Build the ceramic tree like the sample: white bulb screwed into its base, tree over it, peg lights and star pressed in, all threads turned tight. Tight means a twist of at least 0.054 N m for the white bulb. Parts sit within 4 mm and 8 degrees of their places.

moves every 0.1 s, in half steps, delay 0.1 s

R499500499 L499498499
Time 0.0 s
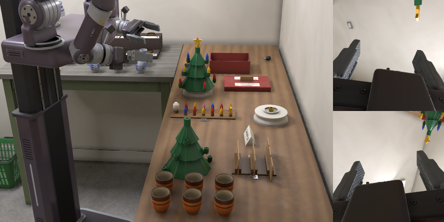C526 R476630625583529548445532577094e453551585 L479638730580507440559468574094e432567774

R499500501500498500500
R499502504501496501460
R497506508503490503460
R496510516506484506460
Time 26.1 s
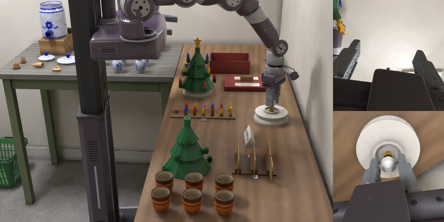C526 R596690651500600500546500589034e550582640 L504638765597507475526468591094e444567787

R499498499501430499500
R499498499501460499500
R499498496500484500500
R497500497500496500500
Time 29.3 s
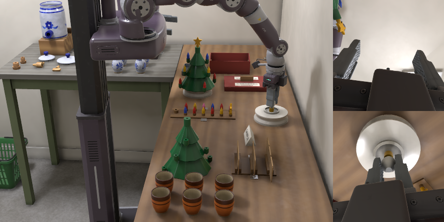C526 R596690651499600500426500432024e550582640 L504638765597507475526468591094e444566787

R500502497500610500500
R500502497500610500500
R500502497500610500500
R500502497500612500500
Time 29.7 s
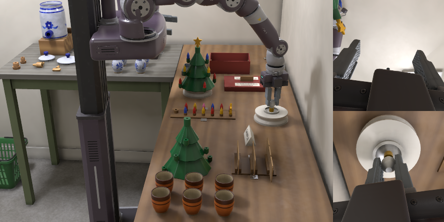C526 R596690651500600500400500506024e550582640 L504638765597507475526468591094e444566787

R500502497500610500500
R500502497499610501500
R499502499499596501500
R499502499500570500500
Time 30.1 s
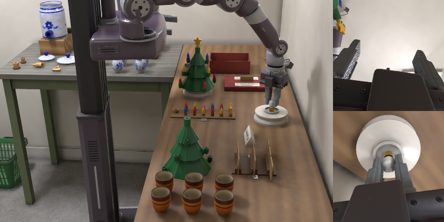C526 R596690651500600500435500576024e550583640 L504638765597507475526468591094e444567787

R499502499500540500510
R499502499500518500500
hold
hold
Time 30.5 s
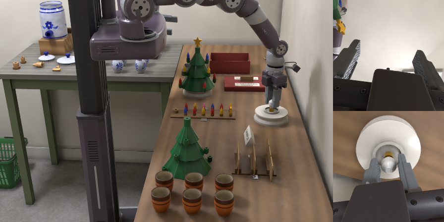C526 R596691651500600500457500590034e549583640 L504638765597507475526468591094e444566787

R497498497500474500500
R497498497500432500500
R497498497501402499500
R500496497501390499500
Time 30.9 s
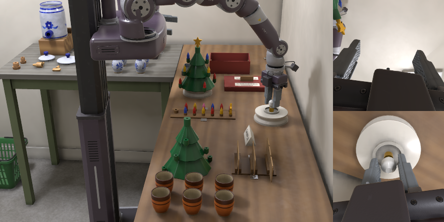C526 R596691651500600500431500572034e549582640 L504638765597507475526468591094e444566787

R500496497500390500500
R499496499500390500500
R499498499500390500500
R499498499500390500500
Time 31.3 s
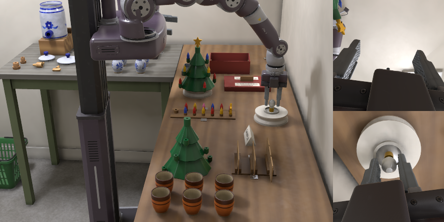C526 R596690651500600500400500500034e549582640 L504638765597507475526468591094e444566787

R499498499500390500500
R499498499501390501500
R499498499501390501500
R499498499501390499500
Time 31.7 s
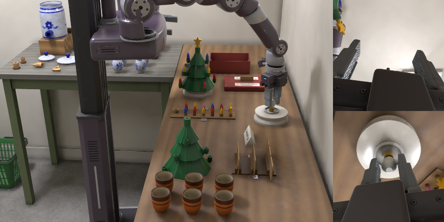C526 R596690651499600500431499428034e549583640 L504638765597507475526468591094e444566787

R499498499501390499500
R497498497500390500500
R497500497500390500500
R499500499500390500500
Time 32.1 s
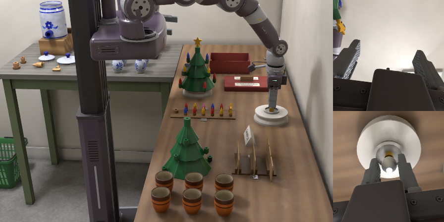C526 R596690651500600500504500400034e549582640 L504638765597507475526468591094e444566787

R499500499500390500500
R499498499500388500500
R500498497501390499500
R500498497501390499500
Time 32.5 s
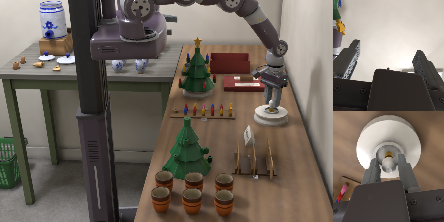C526 R596690651500600500575500434034e549582640 L504638765597507475526468591094e444566787

R497498497500390500500
R499498499500390500500
R499498499500390500500
R499498499501390499500
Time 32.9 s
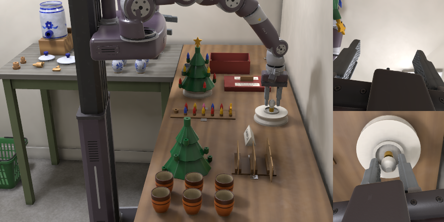C526 R596690651500600500600500508034e549583640 L504638765597507475526468591094e444566787

R499498499501390499500
R499500499501390499500
R499500499500388500500
R497498497500388500500
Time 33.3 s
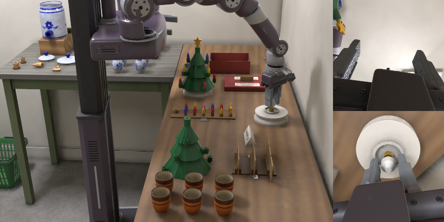C526 R596690651500600500563500578034e549583640 L504638765597507475526468591094e444567787

R499498499501404499500e503494500
R499498499501432499500
R500498497500460500500
hold
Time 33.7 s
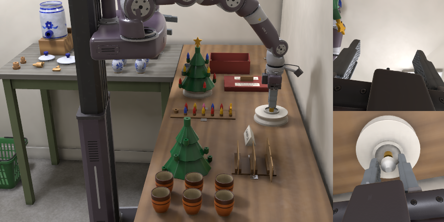C526 R596690651500600500506500600034e550582640 L504638765597507475526468591094e444567788

hold
R499498499501500499500
hold
hold
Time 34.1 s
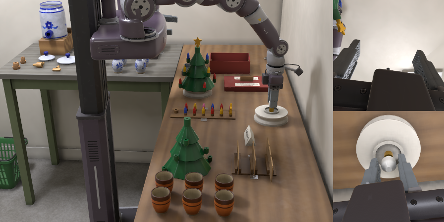C526 R596690651500600500502500600034e550582640 L504638765597507475526468591094e444567788

R497500497500500500497
hold
R499498499500500500497
R499498499
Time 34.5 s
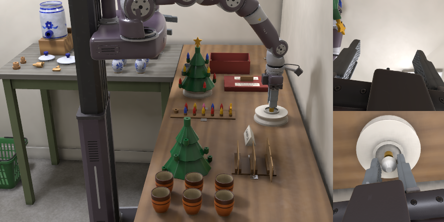C526 R596690651500600500502500600028e550582640 L504638765597507475526468591094e444567788

R499498499500500500497
hold
R499498499500500500497
hold
R499498499500524500500
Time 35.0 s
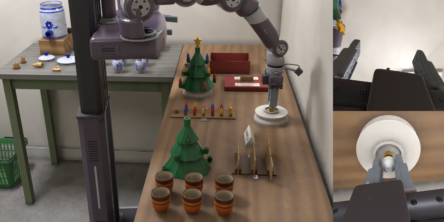C526 R596690651500600500502500600024e550582640 L504638765597507475526468591094e444567788

R497500497500564500500
R497500497500592500500
R497500497500602500500
R497500497500604500500
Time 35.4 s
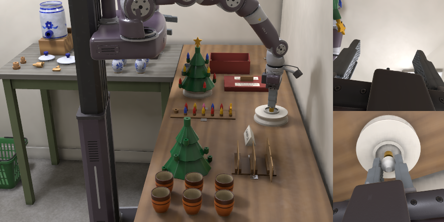C526 R596690651500600500549500587024e550582640 L504638765597507475526468591094e444567788

R497500497499604501500
R499502499499604501500
R499502499500606500500
R499502499500604500500
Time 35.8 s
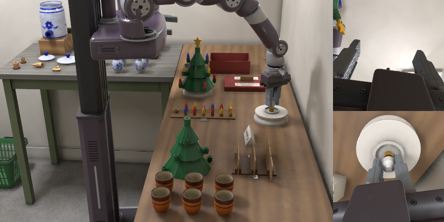C526 R596690651500600500596500529024e549582640 L504638765597507475526468591094e444567788

R499502499500604500500
R499502499500604500500
R499500499501604501500
R499500499501604501500
